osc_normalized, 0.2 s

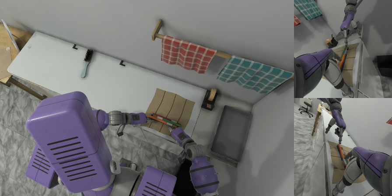R 343 -184 852, 8 12 -99, 57 81 14, 72, tips 15 -13 123, 16 106 124, 6 44 74, -10 41 66. L 346 17 853, 9 -12 -99, -55 82 -15, 72, tips 15 13 122, 16 -106 123, 6 -43 74, -10 -40 66. Base. Camera 144 -190 1965, 30 21 -93, 39 -92 -8

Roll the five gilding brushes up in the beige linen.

[-0.010, -0.001, -0.008, 0.067, -0.067, -0.098, -0.50, 0.000, 0.000, 0.000, 0.000, 0.000, 0.000, 0.000, 0.000, 0.000, 0.000, 0.000, 0.000, -0.012, -0.001, -0.013, -0.068, -0.063, 0.096, -0.49, 0.005, -0.006, 0.001, 0.000, 0.000, 0.000, 0.000, 0.000, 0.000, 0.000, 0.000, 0.000, 0.000, 0.000, 0.000]
